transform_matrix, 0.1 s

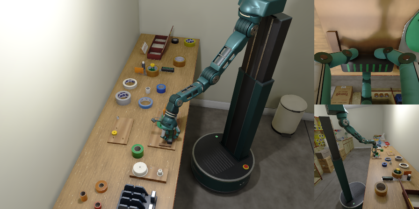R 625 88 35, -5 4 -100, -94 -34 3, 41, tips 0 -28 151, 23 13 151, -28 16 152. Base. Camera 1255 1050 1290, -37 -66 -66, -87 49 1
matrix: 0.343 -0.938 -0.046 0.625 -0.938 -0.345 0.038 0.088 -0.052 0.030 -0.998 0.035; gripper: 0.041; thumb: 0.000 -0.028 0.151; index: 0.023 0.013 0.151; middle: -0.028 0.016 0.152
base: 0.000 0.000 0.000

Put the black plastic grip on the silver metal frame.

matrix: 0.343 -0.938 -0.047 0.625 -0.938 -0.345 0.038 0.088 -0.052 0.031 -0.998 0.046; gripper: 0.064; thumb: 0.000 -0.040 0.152; index: 0.036 0.021 0.152; middle: -0.035 0.020 0.152
